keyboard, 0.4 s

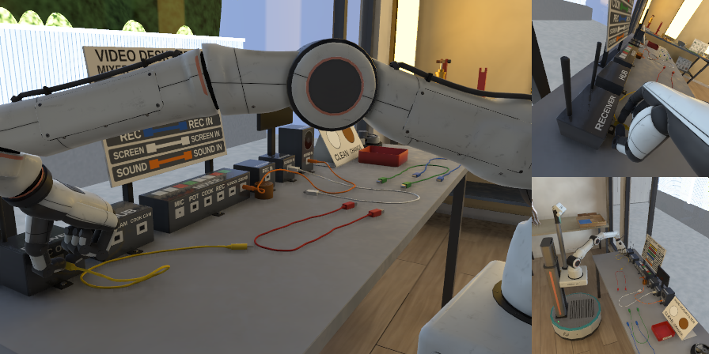R -328 339 708, -20 97 15, 55 -2 84, 0, tips 24 54 154, 26 78 157, 9 64 89, -15 61 79, -31 60 72. Base. Camera 372, 0 25 97, 100 0 0

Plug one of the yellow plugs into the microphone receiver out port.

> a5 r1 w3 k1 e2 l1 index 0 1 1
